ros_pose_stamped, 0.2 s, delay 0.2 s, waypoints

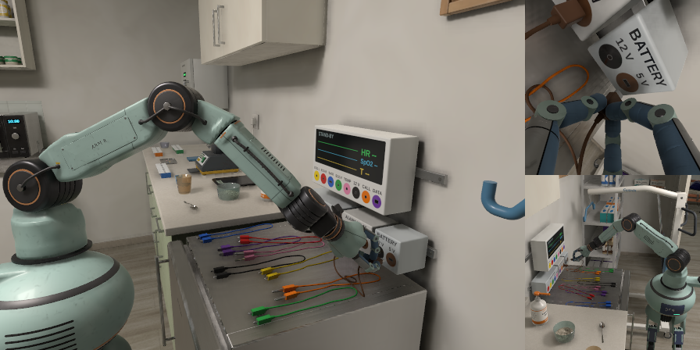R -331 -725 87, 0 -79 -62, -89 -28 35, 6, tips 0 -16 146, 1 0 138, -14 9 146. Base. Camera -911 -195 483, 90 -37 -24, -38 -93 0
pose: {position: {x: -0.3315, y: -0.7248, z: 0.0871}, orientation: {x: 0.766, y: -0.471, z: 0.229, w: 0.372}}
gripper: {position: 0.0061}
thumb: {thumb_x: 0.0000, thumb_y: -0.0158, thumb_z: 0.1458}
index: {index_x: 0.0009, index_y: 0.0004, index_z: 0.1384}
middle: {middle_x: -0.0140, middle_y: 0.0087, middle_z: 0.1459}
base: {forward: 0.0000, left: 0.0000, turn_left: 0.000}

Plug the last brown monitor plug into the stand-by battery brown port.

pose: {position: {x: -0.3317, y: -0.7280, z: 0.0862}, orientation: {x: 0.765, y: -0.470, z: 0.231, w: 0.375}}
gripper: {position: 0.0000}
thumb: {thumb_x: 0.0000, thumb_y: -0.0058, thumb_z: 0.1408}
index: {index_x: 0.0032, index_y: 0.0021, index_z: 0.1402}
middle: {middle_x: -0.0050, middle_y: -0.0032, middle_z: 0.1389}
base: {forward: 0.0002, left: 0.0000, turn_left: 0.001}
